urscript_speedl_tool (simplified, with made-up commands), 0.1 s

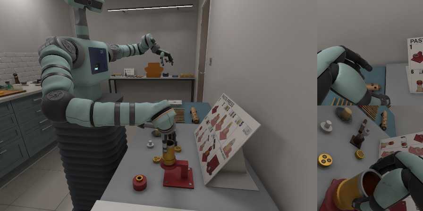R 33 348 528, -1 100 0, 42 1 91, 42, tips 12 11 104, 18 66 105, 4 66 106. L 58 58 1029, 19 87 -46, -92 0 -39, 34, tips 13 -7 105, 13 -71 105, 5 -36 62. Base. Camera 499, -1 32 95, 100 2 0

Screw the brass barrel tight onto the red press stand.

right: speedl(in_tool([-0.002, 0.008, 0.004, 0.03, -0.03, 1.92]), a=5)
right: rq_move(169)
right: set_thumb([0.000, 0.000, 0.000])
right: set_index([0.002, -0.011, -0.001])
right: set_middle([-0.001, -0.013, -0.002])
left: speedl(in_tool([0.000, 0.000, 0.000, 0.00, 0.00, 0.00]), a=5)
left: rq_move(147)
left: set_thumb([0.000, 0.000, 0.000])
left: set_index([0.000, 0.000, 0.000])
left: set_middle([0.000, 0.000, 0.000])
set_base([0.000, 0.000, 0.00])
